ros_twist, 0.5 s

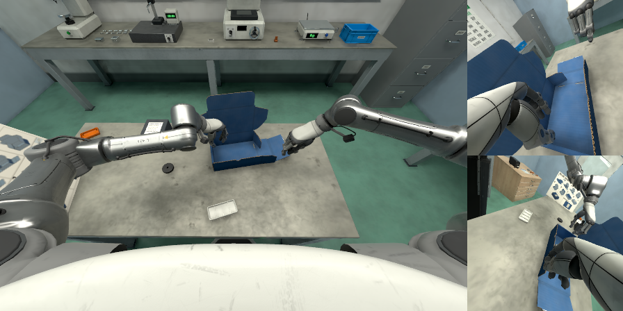R 504 -263 139, 1 -8 -100, -4 100 -8, 0, tips 26 83 115, 18 100 133, 5 59 119, -11 42 93. L 567 70 126, 0 0 -100, -72 70 0, 30, tips 15 -28 134, 26 -74 136, 7 -74 135, -11 -44 71. Base. Head 0 56. Camera 126 -1 676, 56 0 -83, 0 -100 0

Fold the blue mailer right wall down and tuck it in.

right_twist: {linear: {x: 0.000, y: 0.000, z: 0.000}, angular: {x: 0.00, y: 0.00, z: 0.00}}
right_gripper: {position: 0.037}
right_thumb: {thumb_x: 0.002, thumb_y: 0.007, thumb_z: -0.007}
right_index: {index_x: 0.009, index_y: 0.025, index_z: -0.024}
right_middle: {middle_x: 0.005, middle_y: 0.108, middle_z: -0.053}
right_ring: {ring_x: -0.010, ring_y: 0.162, ring_z: -0.035}
left_twist: {linear: {x: 0.000, y: 0.000, z: 0.000}, angular: {x: 0.00, y: 0.00, z: 0.00}}
left_gripper: {position: 0.030}
left_thumb: {thumb_x: 0.000, thumb_y: 0.000, thumb_z: 0.000}
left_index: {index_x: 0.000, index_y: 0.000, index_z: 0.000}
left_middle: {middle_x: 0.000, middle_y: 0.000, middle_z: 0.000}
left_ring: {ring_x: 0.000, ring_y: 0.000, ring_z: 0.000}
cmd_vel: {linear: {x: 0.000, y: 0.000}, angular: {z: 0.000}}
head: {pan: 0.00, tilt: 0.00}
